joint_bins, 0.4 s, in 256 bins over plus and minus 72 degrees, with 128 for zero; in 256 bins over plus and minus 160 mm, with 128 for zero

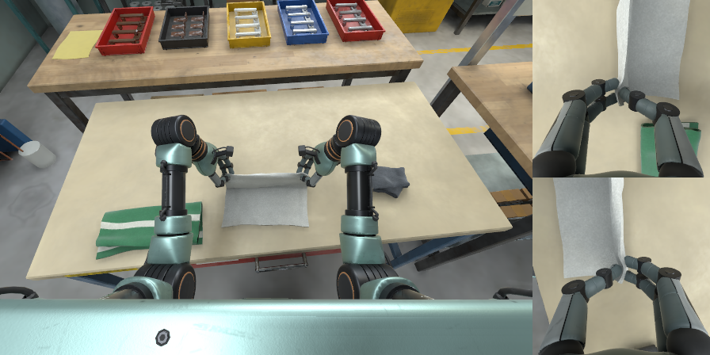R joints 14 -8 102 15 -107 7, 507 -111 905, 12 37 -92, 99 -2 12, 0, tips 0 -8 142, 12 10 145, -12 9 145. L joints 14 -8 102 13 -108 6, 505 118 903, 12 -35 -93, -99 -2 -12, 0, tips 0 6 141, 12 -11 146, -12 -10 145. Torso joints 762. Base. Head 0 58. Camera 123 0 1509, 53 0 -85, 0 -100 0

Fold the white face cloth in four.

92 130 150 134 159 118 0 128 128 128 128 128 128 128 127 128 91 130 150 134 160 118 0 128 128 128 128 128 128 128 128 128 128 128 128 128 128 128
